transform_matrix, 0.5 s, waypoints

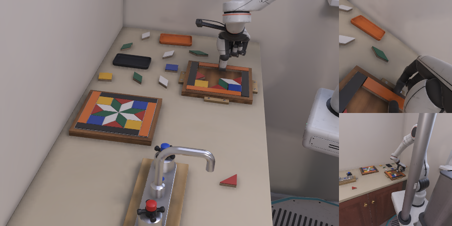R 523 -40 17, 0 0 -100, 23 -97 0, 8, tips 25 45 155, 26 84 157, 9 64 89, -15 61 79, -31 60 72. Base. Camera 167 1438 768, 29 -79 -54, -92 -39 7
matrix: 0.974 0.226 -0.003 0.523 0.226 -0.974 -0.002 -0.040 -0.004 0.001 -1.000 0.017; gripper: 0.008; thumb: 0.025 0.045 0.155; index: 0.026 0.084 0.157; middle: 0.009 0.064 0.089; ring: -0.015 0.061 0.079; little: -0.031 0.060 0.072
base: 0.000 0.000 0.000

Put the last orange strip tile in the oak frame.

matrix: 0.976 0.218 -0.004 0.523 0.218 -0.976 -0.002 -0.041 -0.005 0.001 -1.000 0.017; gripper: 0.014; thumb: 0.025 0.039 0.155; index: 0.026 0.090 0.157; middle: 0.009 0.064 0.090; ring: -0.015 0.061 0.080; little: -0.031 0.059 0.073
